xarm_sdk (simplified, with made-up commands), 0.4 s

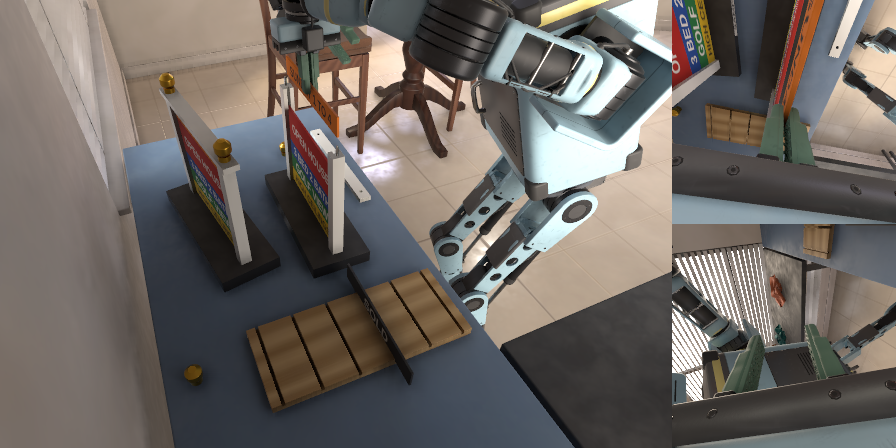R 420 -42 345, -42 82 -40, 26 -31 -91, 44. L 514 108 344, -3 9 -100, -96 -28 0, 4. Base. Camera 564 902 761, -9 -71 -70, -99 12 0
right.set_servo_cartesian([420.1, -41.6, 344.7, -113.5, -4.7, 29.1])
right.set_gripper_position(343)
left.set_servo_cartesian([513.8, 108.0, 343.8, 179.8, 5.5, -73.5])
left.set_gripper_position(29)
base.move(0.0, 0.0, 0.0)

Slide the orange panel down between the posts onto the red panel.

right.set_servo_cartesian([419.9, -41.2, 345.0, -113.6, -4.8, 29.1])
left.set_servo_cartesian([519.4, 104.0, 322.4, 180.1, 5.3, -73.5])
left.set_gripper_position(0)
